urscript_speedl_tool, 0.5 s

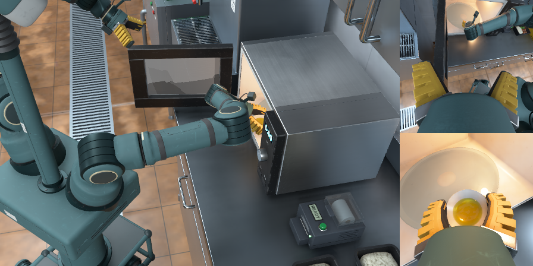R 223 1086 1174, 85 50 -14, -16 0 -99, 65. L -211 797 1281, 75 64 -17, -14 -10 -99, 87. Camera 1166, 0 70 72, 100 0 0

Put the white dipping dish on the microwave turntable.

speedl(in_tool([0.086, -0.095, 0.154, -0.02, 0.00, 0.02]), a=5) # right
rq_move(94) # right
speedl(in_tool([0.000, 0.000, 0.000, 0.00, 0.00, 0.00]), a=5) # left
rq_move(1) # left
